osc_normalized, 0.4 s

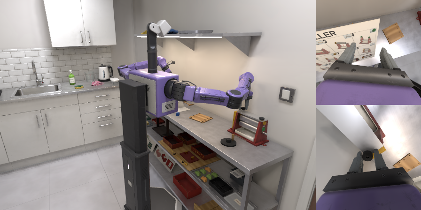R 583 -347 186, 1 -1 -100, -77 64 -1, 34. L 501 294 293, 47 -32 -82, -56 -83 0, 72. Base. Camera -702 -1053 691, 57 75 -33, 80 -61 -2

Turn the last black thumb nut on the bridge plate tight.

[0.141, 0.043, -0.003, 0.000, 0.000, 0.000, 0.30, 0.000, 0.000, 0.000, 0.000, 0.000, 0.000, -0.54, -0.002, 0.000, -0.001]
